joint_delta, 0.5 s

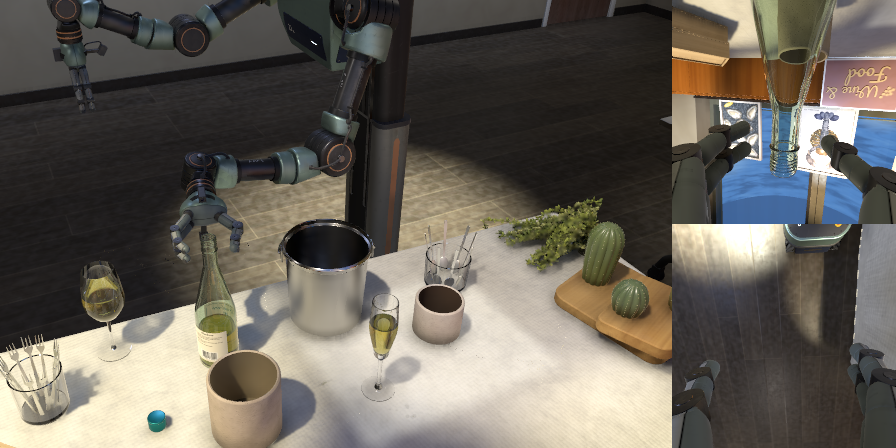R joints 57 0 58 0 -116 -90, 657 -237 1044, 0 0 -100, 0 100 0, 126, tips 0 -75 146, 12 74 147, -12 74 147. L joints 18 9 82 -71 -76 -12, 571 526 1018, 24 96 -14, -97 24 0, 70, tips 0 46 145, 12 -41 146, -12 -41 146. Torso joints 770. Camera 838 1494 1717, -40 -73 -55, -88 47 3

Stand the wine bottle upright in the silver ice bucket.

L500500500500500500483t500491500i500509500m500509500
